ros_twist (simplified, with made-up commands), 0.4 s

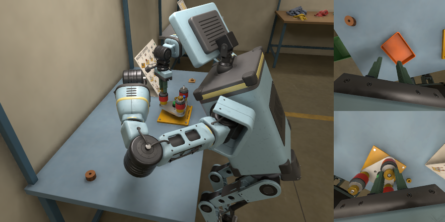R 463 -88 166, 0 0 -100, 84 -54 0, 28. L 401 300 205, 1 0 -100, -33 -94 -1, 40. Base. Camera -20 932 774, 34 -76 -56, -91 -41 -1

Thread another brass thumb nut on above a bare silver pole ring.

right_twist: {linear: {x: 0.003, y: -0.003, z: -0.001}, angular: {x: -0.01, y: 0.01, z: -2.00}}
right_gripper: {position: 0.018}
left_twist: {linear: {x: 0.000, y: 0.000, z: 0.000}, angular: {x: 0.00, y: 0.00, z: 0.00}}
left_gripper: {position: 0.040}
cmd_vel: {linear: {x: 0.000, y: 0.000}, angular: {z: 0.000}}
